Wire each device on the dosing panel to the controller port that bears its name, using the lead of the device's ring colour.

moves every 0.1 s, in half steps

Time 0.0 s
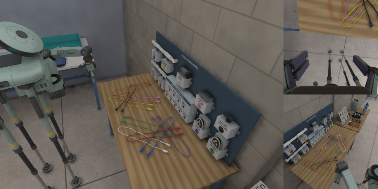C539 R394719576500600500543500410120e307676593

hold
R500500497
R504500489496496498500
R511498473486488496500e500500500
R518496452477480493500e499498498
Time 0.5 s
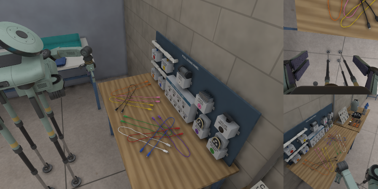C539 R395719573501600496546496412120e307676593

R524492434467472491500e499498498
R530484419460464491500e497500500
R536472404448456493500e500502500
R540456393438448499500e497502500
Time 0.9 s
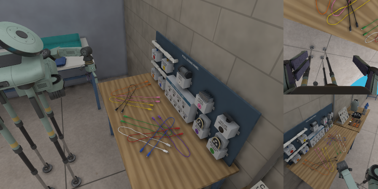C539 R401715556511595470566470431120e307676593

R543436388427440505500e497502500
R549416389420434513500e497502500
R552398396412432522500e498504501
R554382411404432531500e496506501
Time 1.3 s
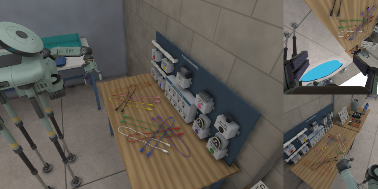C539 R411699534527569433589455490120e307675593

R557370434400434539500e496506501
R559364455397438547500e496506501
R562366478393442555500
R559378504396450556500
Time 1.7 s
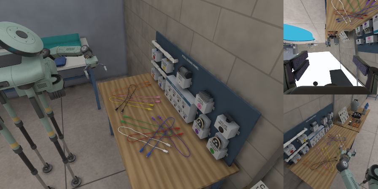C539 R423672523547526416587502549120e307674592

R558390525399458556500
R554408539403464555500
R552426545409470553500
R546442548418476548500
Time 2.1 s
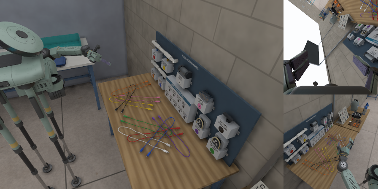C539 R434652530566493425558568545120e307674592

R539458548430480541500
R531472542444484532500
R522484534455488524500
R513490520471492515500
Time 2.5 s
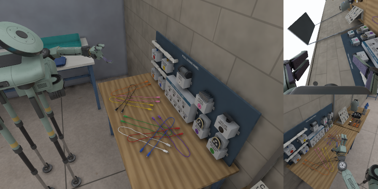C539 R441646538577481439534593515120e307674592

R506496511488496507500
hold
R500500500499500498500
hold
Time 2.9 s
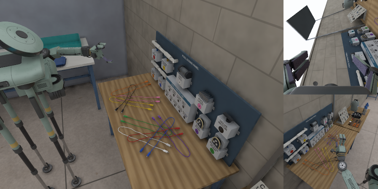C539 R442645540579480441531595510120e307675592

hold
R500500500498500501500
R501498502495500504500
R504496502489500506500
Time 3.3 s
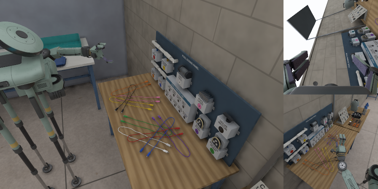C539 R442645540579480442530595508120e307675592

R508492501482500509500
R511492501474500516500
R514490502465500520500
R517490505456502525500e514510512
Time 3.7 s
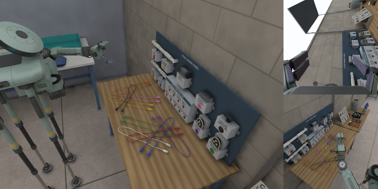C539 R444644540581479445522597494120e308675593

R519492505449502529500e518514513
R522494505442502534500e521514514
R521498501436504539500
R521502501429504542500
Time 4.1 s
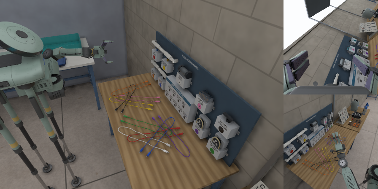C539 R449642541585477453497587452120e312677595

R526510500422504547500
R526520497421504551500e528516516
R524530491416506555500e530510512
R519542485412506560500
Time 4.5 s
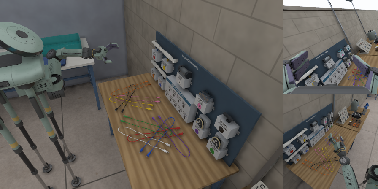C539 R454646540591485461470540413120e318680599

R516558479409504566500
R513578469410502573500e536512512
R509598460412498581500e534504511
R500620446418494589500e542494507
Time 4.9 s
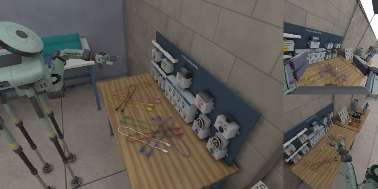C539 R457661534592508463469462413120e325682601

R492648429430490598500e566496509
R493658421457490596500e596492508
R494646423487494582500e618490503
R493622434510500564500e623490493
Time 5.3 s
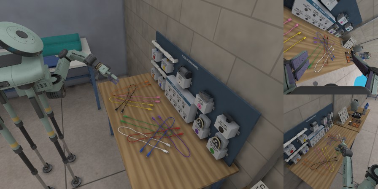C539 R455692519575552459513428432120e344681602

R487604446520502553500e618490484
R480592452526502548500e613490478
R475582459528502544500e609490469
R471570464530502540500e600490465
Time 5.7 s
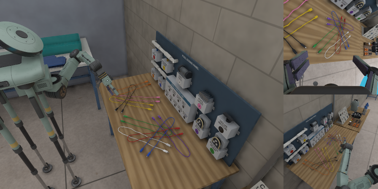C539 R451712508551581469535448422120e367680598

R467560472530502535500e591492463
R468548479531502529500e581490460
R471538483528502526500e573492459
R473530486528502521500e565494460
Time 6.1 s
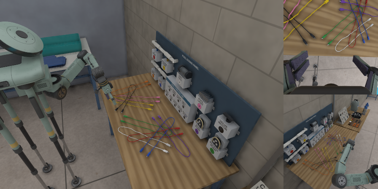C539 R445723503531594488542475413120e385678590

R477522490525500518500e557496462
R479516494524500514500e548496467
R483512495519500511500e536496474
R486508496513502507500e526496479
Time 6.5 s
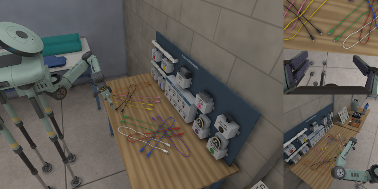C539 R441727502521598503544494410120e395677583

R490504498509502505500e519500485
R494502499507500502500e512500490
R497502500504500502500
hold
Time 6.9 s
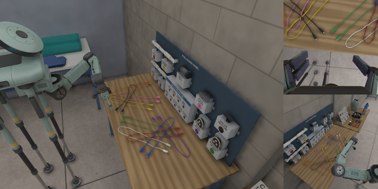C539 R439727501518598509543500410120e398677581

R500500500
hold
hold
B503497499
B509492498
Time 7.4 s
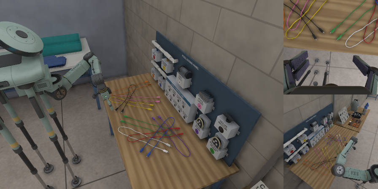C539 R440727501518598509543500410120e398677580

B517484496
B525477494
B531471492
B536465491
